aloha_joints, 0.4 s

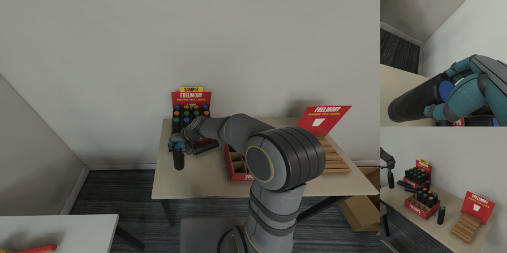R joints 0 14 19 117 45 27 -78, 438 205 970, 0 0 -100, 52 86 0, 38, tips 13 13 104, 18 63 105, 4 64 105. Torso joints 567. Base. Camera 20 158 1541, 70 -2 -71, -2 -100 0
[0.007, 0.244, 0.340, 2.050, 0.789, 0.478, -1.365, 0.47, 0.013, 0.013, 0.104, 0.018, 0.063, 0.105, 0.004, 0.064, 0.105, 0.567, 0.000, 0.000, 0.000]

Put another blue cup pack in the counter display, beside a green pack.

[0.207, -0.041, 0.222, 2.283, 0.894, 0.692, -1.592, 0.27, 0.014, 0.029, 0.101, 0.017, 0.054, 0.103, 0.004, 0.058, 0.103, 0.567, 0.000, 0.000, 0.000]
